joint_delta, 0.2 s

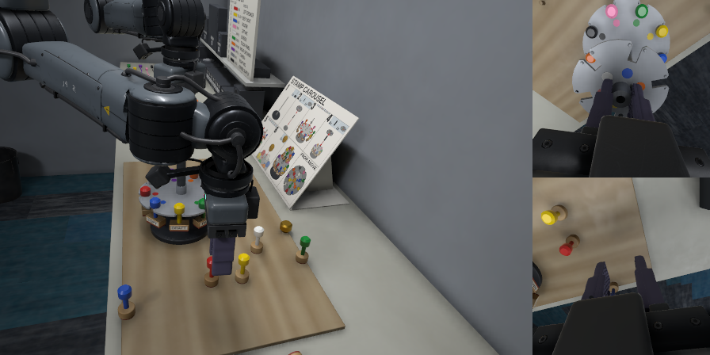R joints -6 -3 45 95 -51 -88 6, 305 -442 171, 0 0 -100, 0 -100 0, 34. L joints 3 -7 -60 94 -5 -102 21, 246 -135 260, 0 1 -100, -69 -72 0, 23. Torso joints 697. Base. Camera 246 -852 537, 23 85 -48, 97 -20 11

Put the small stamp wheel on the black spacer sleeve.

R500499500500500500500500 L505484503479495507489478 B500500500
